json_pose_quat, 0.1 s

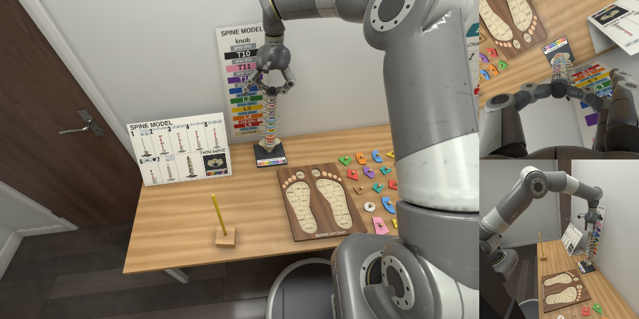R 322 -627 374, 0 0 -100, 96 -27 0, 22, tips 0 -25 157, 30 100 175, 0 21 159, -30 100 175. Base. Camera 310 97 858, 14 -62 -77, -99 -13 -8
{"arm": {"position": [0.322, -0.627, 0.374], "rotation": [0.002, 0.797, 0.604, 0.000], "gripper": 0.022, "thumb": [0.000, -0.025, 0.157], "index": [0.030, 0.100, 0.175], "middle": [0.000, 0.021, 0.159], "ring": [-0.030, 0.100, 0.175]}, "base": [0.000, 0.000, 0.000]}

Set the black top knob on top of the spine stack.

{"arm": {"position": [0.322, -0.628, 0.373], "rotation": [0.002, 0.792, 0.611, 0.000], "gripper": 0.007, "thumb": [0.000, -0.023, 0.156], "index": [0.030, 0.099, 0.175], "middle": [0.000, 0.014, 0.156], "ring": [-0.030, 0.099, 0.175]}}
